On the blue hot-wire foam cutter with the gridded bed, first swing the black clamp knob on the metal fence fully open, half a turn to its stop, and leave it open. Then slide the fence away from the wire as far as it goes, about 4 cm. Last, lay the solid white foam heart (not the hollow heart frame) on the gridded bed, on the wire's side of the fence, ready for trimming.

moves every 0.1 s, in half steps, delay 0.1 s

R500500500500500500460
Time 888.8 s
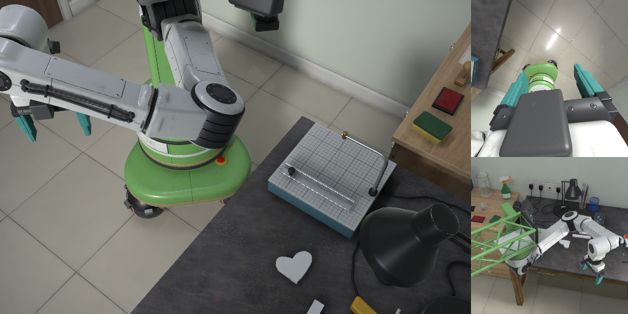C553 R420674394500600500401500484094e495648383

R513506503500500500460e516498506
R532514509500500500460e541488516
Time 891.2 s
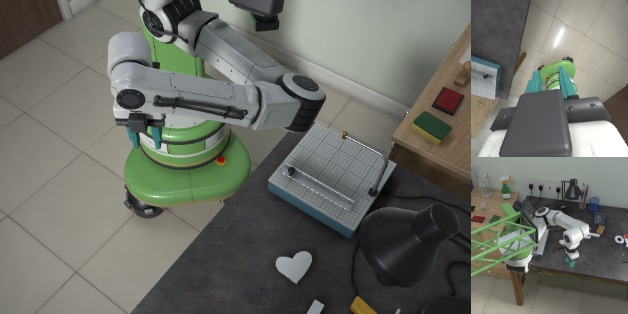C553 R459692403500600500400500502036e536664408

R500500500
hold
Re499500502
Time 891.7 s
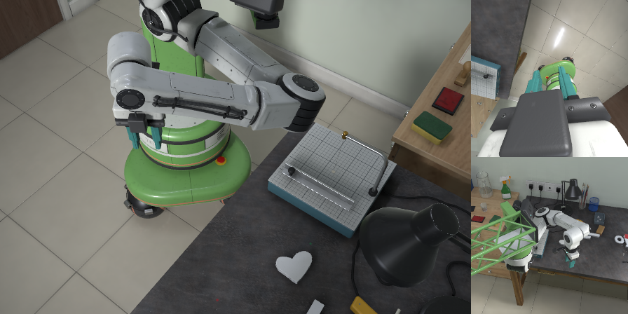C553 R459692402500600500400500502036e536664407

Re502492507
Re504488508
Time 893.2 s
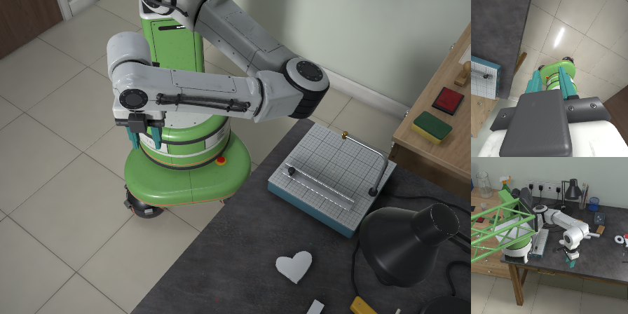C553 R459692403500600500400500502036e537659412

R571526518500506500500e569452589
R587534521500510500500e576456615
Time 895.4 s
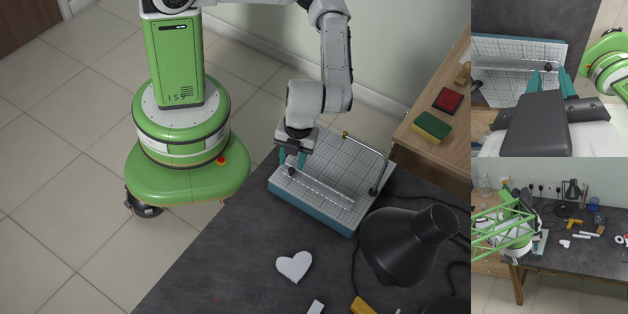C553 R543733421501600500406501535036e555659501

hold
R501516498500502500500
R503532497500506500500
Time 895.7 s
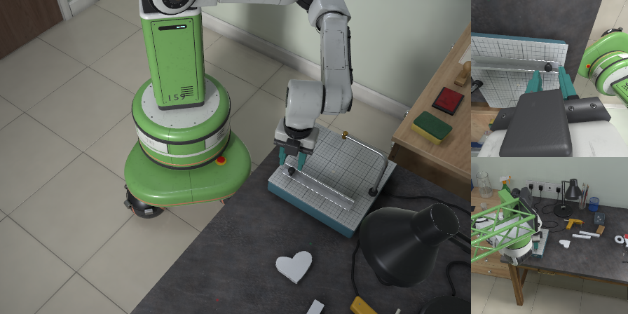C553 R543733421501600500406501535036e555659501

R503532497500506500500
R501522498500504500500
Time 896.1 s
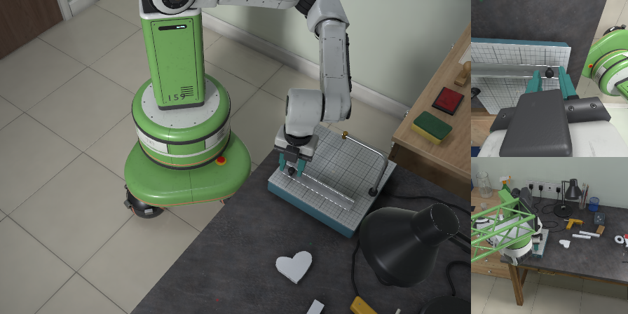C553 R543740420500600500408500539036e555662500

hold
R500502500500500500464
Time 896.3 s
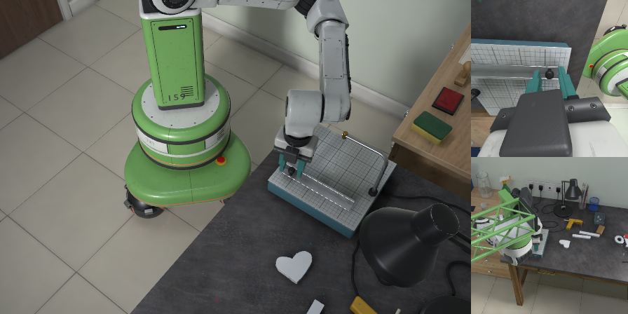C553 R543740420501600500408501539036e555662500

hold
hold
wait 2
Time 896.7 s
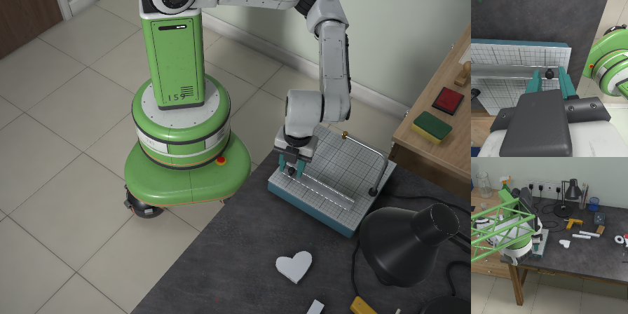C553 R543740420501600500408501539035e555662500

hold
hold
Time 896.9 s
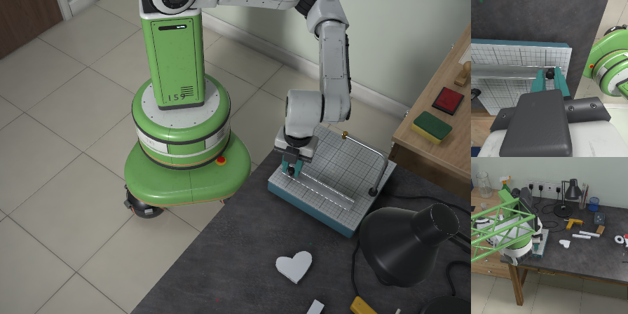C553 R543740420501600500408501539018e555662500

hold
R500500503502492501500
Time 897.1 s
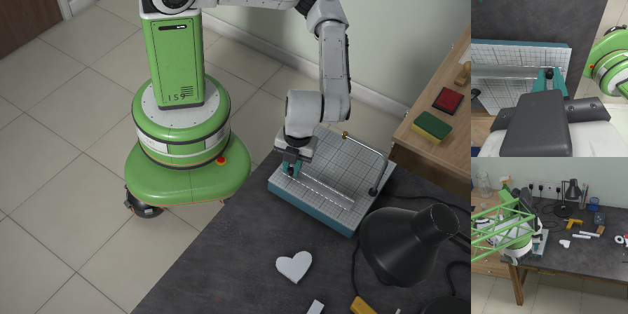C553 R543740420501600500408501539017e555662500

R500500503502478501500e499502502
R500498503502450501500
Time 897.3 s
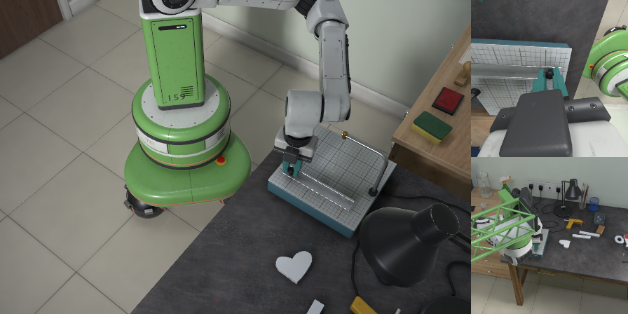C553 R543740420501600500407501537017e555663500

R500498503499416502500
R500498503499396502500
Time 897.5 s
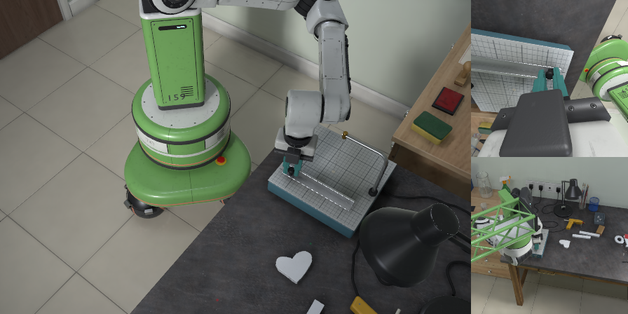C553 R543740420501600500402501521017e554664500

R499498502502390501500e485538506
R499498502502388501500
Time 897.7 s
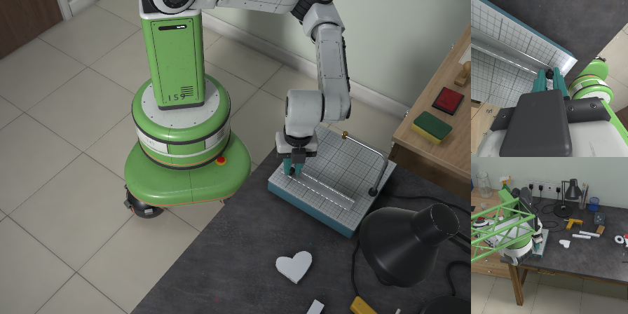C553 R543740420501600499401501483017e552668501

R497498503500388503500
R496498502499390502500
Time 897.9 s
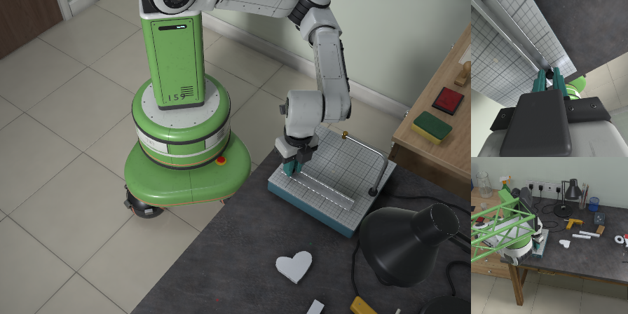C553 R543740420501600500417501444017e551673502

R497498500499390502500e475546502
R496498499499390502500
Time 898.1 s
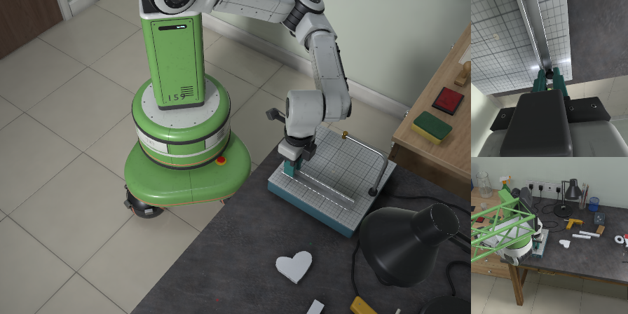C553 R543740420501600500446501416017e548678503

R496498499499390502500
R497498500499388502500e467552499
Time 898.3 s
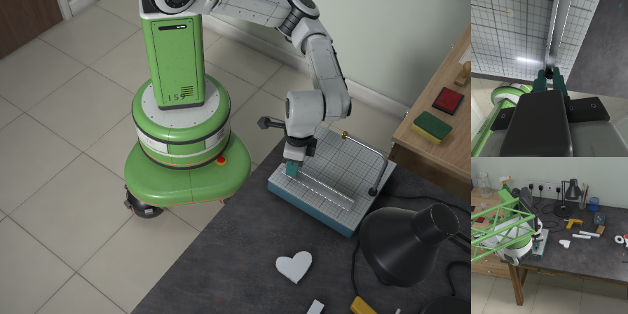C553 R543740420501600501485501401017e545683503

R497498500499388502500
R497498500499390502500e470542496
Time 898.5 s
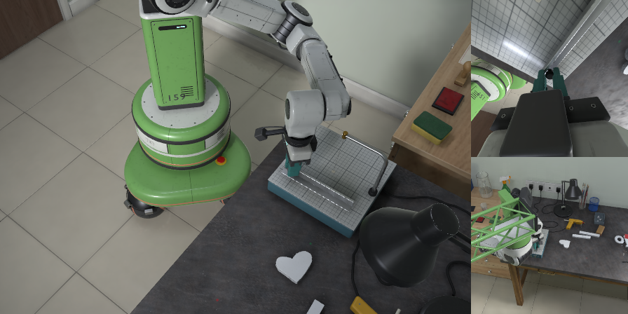C553 R543740420500600501536501407017e540691502

R498498499500390500500e481526497
R498498499498404499500e490512499
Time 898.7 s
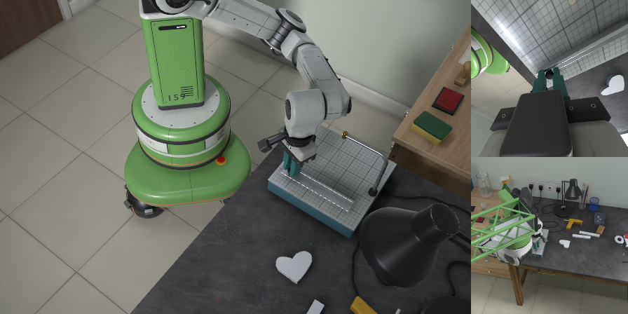C553 R543740420500600501563501422017e538693502

R500498500498428499500e499500502
R500498500498456499500
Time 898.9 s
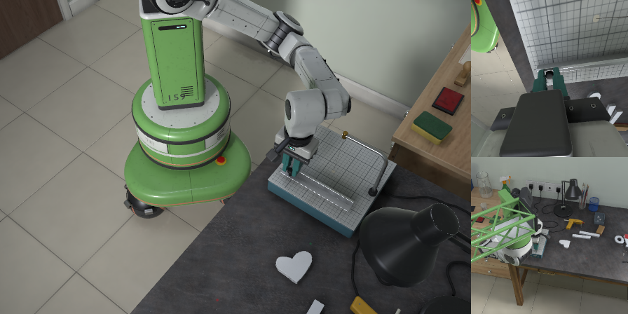C553 R543740420500600501587501450017e537695501

R501498498498482499500
R501498498500494500500
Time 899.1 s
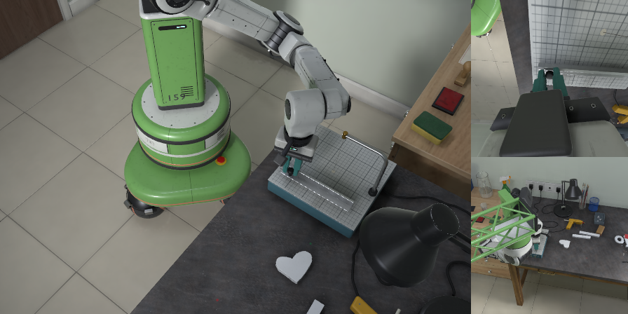C553 R543740420500600500594500466017e537695502

hold
hold
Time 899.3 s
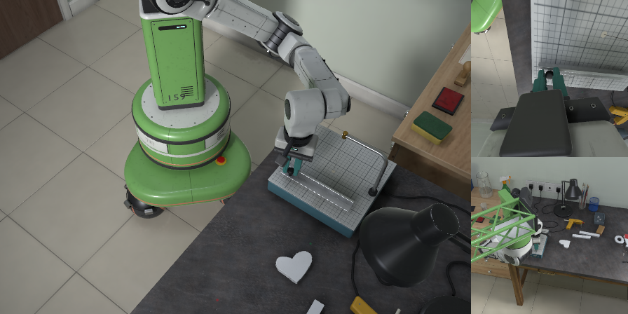C553 R543740420500600500595500468017e537695501

R496498492
R490498484
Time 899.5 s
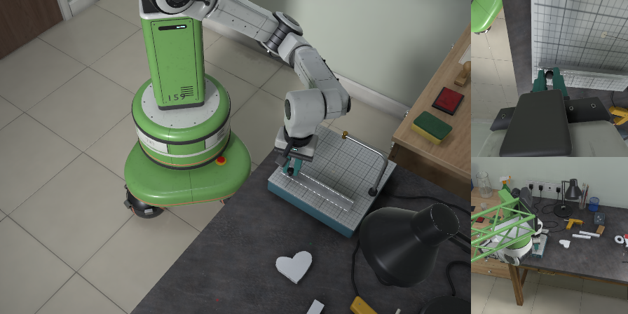C553 R543740420500600501595500468017e537695501

R484498476
R482498472e508502475
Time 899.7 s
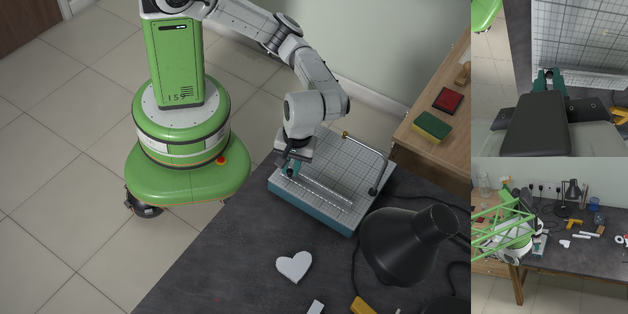C553 R542740419500600501595500468017e537696500

R482498472e508502475
R484498476e505504478
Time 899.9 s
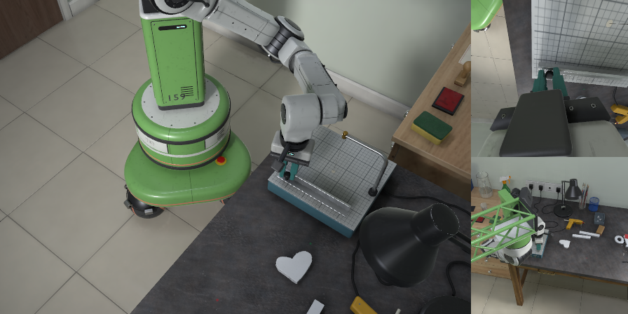C553 R540740416500600501595500468017e538696497

R487498481
R493498486
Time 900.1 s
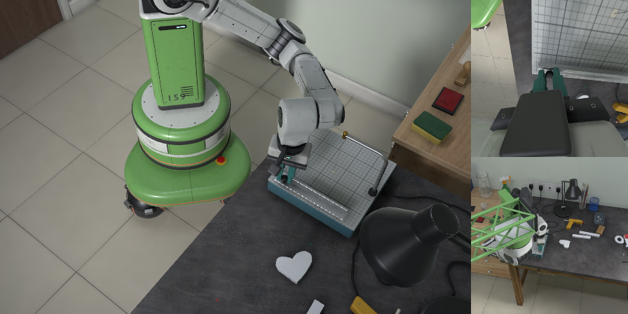C553 R538740413500600501595500468017e539696494

R496498492
hold
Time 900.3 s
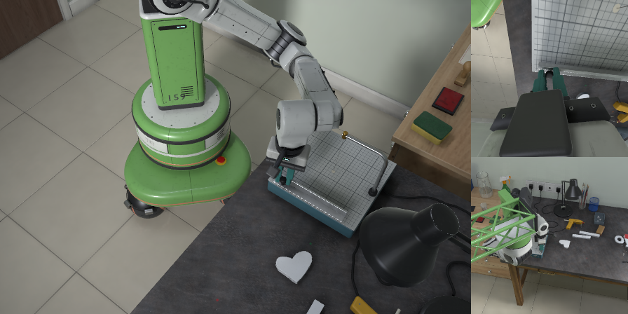C553 R538740413500600501595500469017e539696493

hold
R497498497497502500540
R497498497497502500540
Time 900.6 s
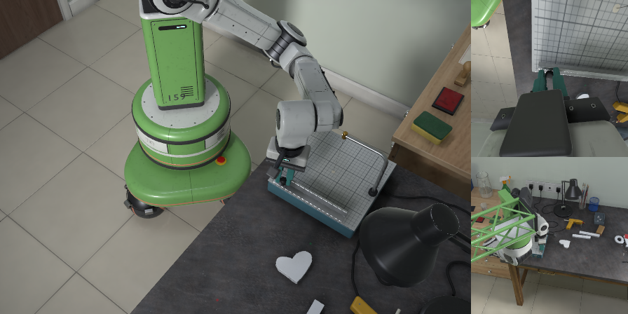C553 R538740413500600501595500469017e539696493

R497498497499502502540
R498494499499500502540
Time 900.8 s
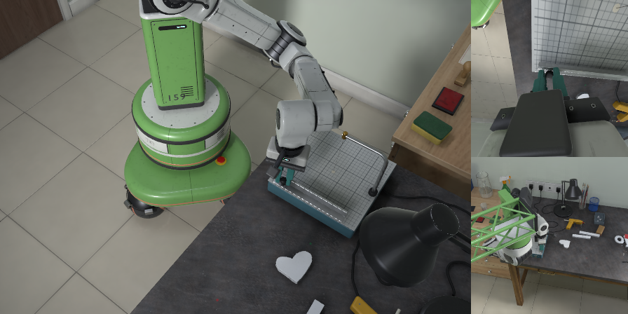C553 R537740413500600501595500469020e539697494

R500488500500500500540
R498478496500500500540
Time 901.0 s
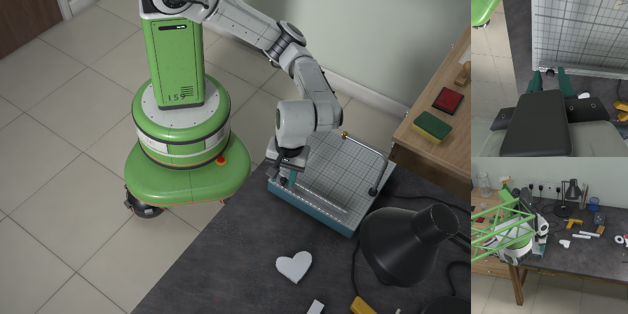C553 R537739412499600500595501469043e539696493

R500460482500504500540
R501452464500508500538
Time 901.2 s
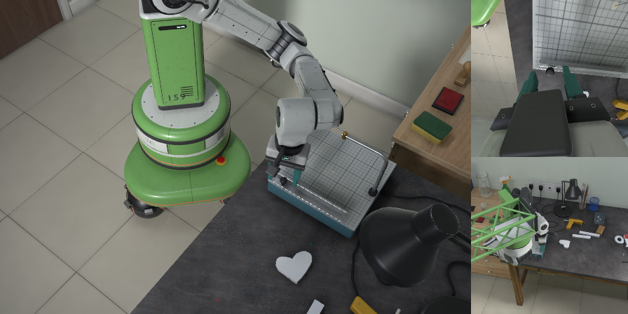C553 R537737412500600500595501469056e539696493

R503470434500514500500e532474433
R503496409500518500500e531476414
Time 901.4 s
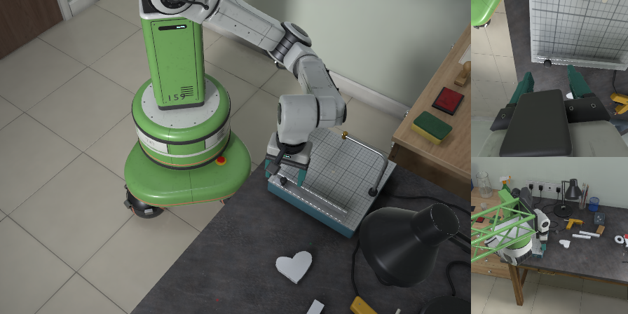C553 R537732408500600500594500466074e542694488

R505510397500520500500e523480404
R505514397498520499500e514482405
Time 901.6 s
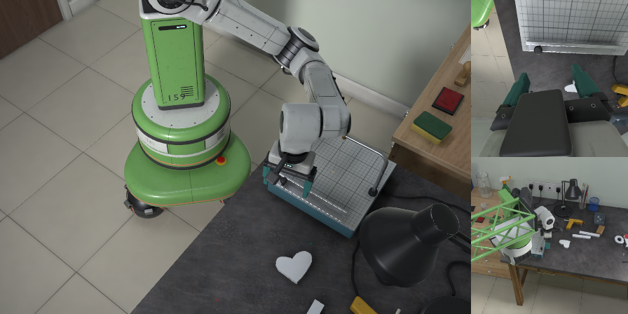C553 R538731399499600501591501460092e546691479

R505514397498520499500e507478407
R504514399498520499500e502478408
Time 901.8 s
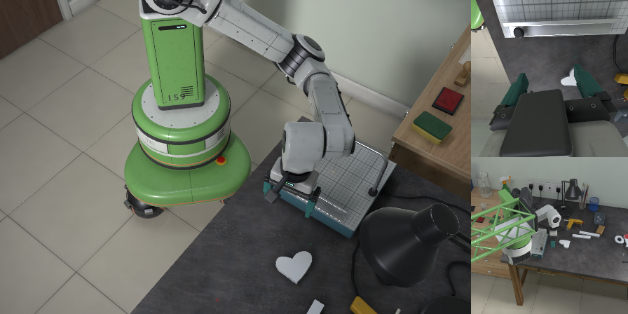C553 R538732387499600501588501453094e547689468

R504522402498518499500e495482412
R505532410498518499500e489488420
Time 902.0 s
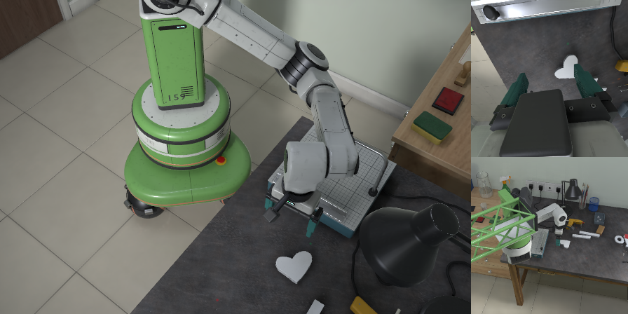C553 R539734374500600501583501445094e547685453

R503544434498516499500e485496440
R503550459498510499500
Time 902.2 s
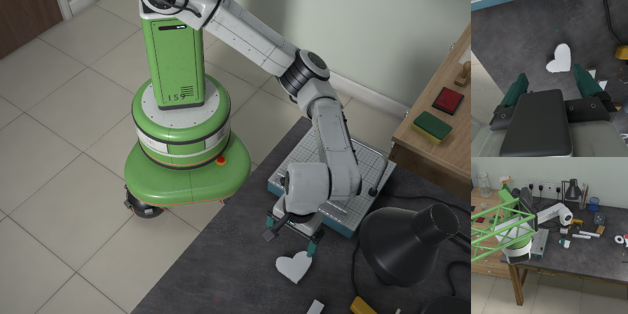C553 R539737366500600501581501441094e546685448

R504544480
R501534493497502500500
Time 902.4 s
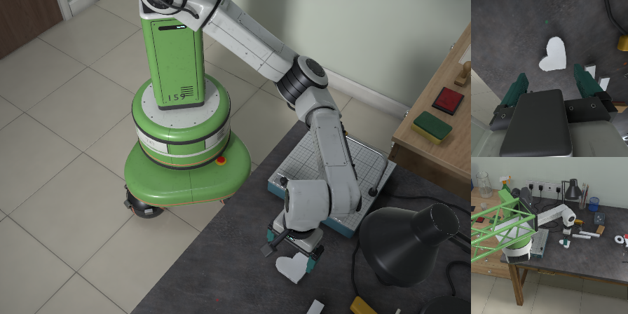C553 R539743361500600501578501438094e544685444

R500518500
hold
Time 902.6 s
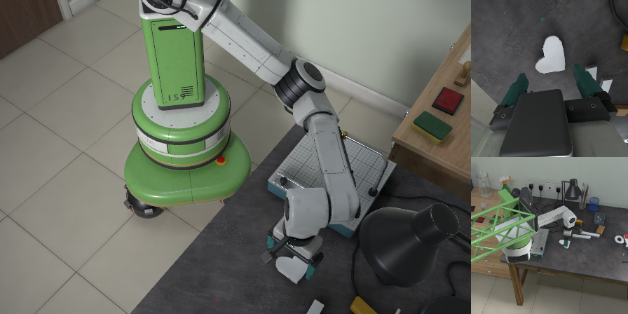C553 R539746360500600500578500437094e543687443

hold
R498516499500502500500
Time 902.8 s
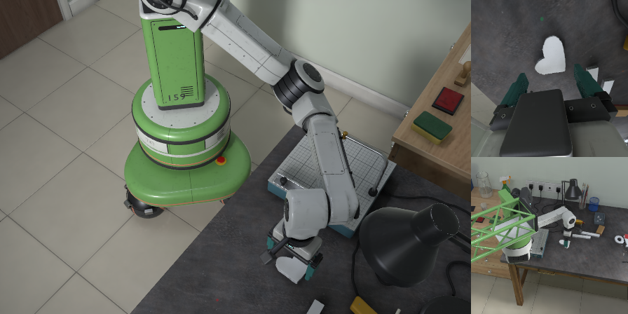C553 R539747360500600500578500437094e543687443

R497532497
R495538496
